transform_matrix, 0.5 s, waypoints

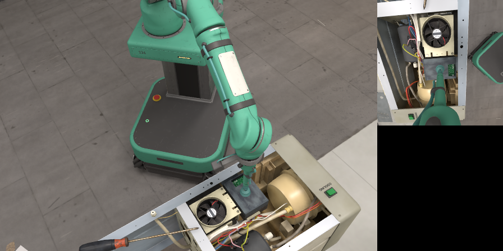R 627 421 764, 0 0 -100, -64 -77 0, 0. Camera 1120 466 1766, -56 -22 -80, -26 96 -8
matrix: 0.767 -0.642 0.001 0.627 -0.642 -0.767 0.003 0.421 -0.002 -0.003 -1.000 0.764; gripper: 0.000

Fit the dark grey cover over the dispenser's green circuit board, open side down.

matrix: 0.769 -0.640 0.001 0.627 -0.640 -0.769 0.008 0.421 -0.005 -0.007 -1.000 0.755
